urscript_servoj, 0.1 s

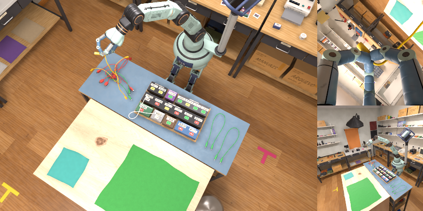R joints 22 19 37 2 59 -110, 639 -238 606, 78 -32 -54, 16 93 -32, 0, tips 0 -7 131, 8 3 135, -8 2 135. Torso joints 255. Base. Camera 1095 351 1626, -34 -18 -92, -52 85 2
servoj([0.3851, 0.3262, 0.6407, 0.0303, 1.0265, -1.9248])
rq_move(255)
set_thumb([0.000, -0.007, 0.131])
set_index([0.008, 0.003, 0.135])
set_middle([-0.008, 0.002, 0.135])
set_torso([0.255])
set_base([0.000, 0.000, 0.0000])

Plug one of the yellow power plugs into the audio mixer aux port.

servoj([0.3883, 0.3615, 0.4955, 0.0275, 1.0275, -1.9209])
rq_move(208)
set_thumb([0.000, 0.012, 0.114])
set_index([-0.022, -0.013, 0.098])
set_middle([0.023, -0.013, 0.097])
set_base([-0.001, 0.000, 0.0000])
